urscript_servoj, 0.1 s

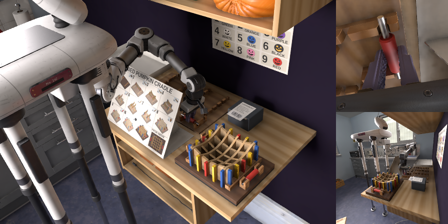R joints -20 98 102 125 87 89 -10, 540 -202 45, 1 24 -97, -100 6 0, 19. Torso joints 676. Base. Camera -325 -1027 1034, 52 59 -62, 68 -72 -11
servoj([-0.3546, 1.7147, 1.7769, 2.1843, 1.5248, 1.5580, -0.1768])
rq_move(211)
set_torso([0.676])
set_base([0.000, 0.000, 0.0000])

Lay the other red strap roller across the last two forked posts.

servoj([-0.3382, 1.7668, 1.6846, 2.1695, 1.4221, 1.6049, -0.1912])
rq_move(255)
set_base([0.000, 0.000, 0.0001])
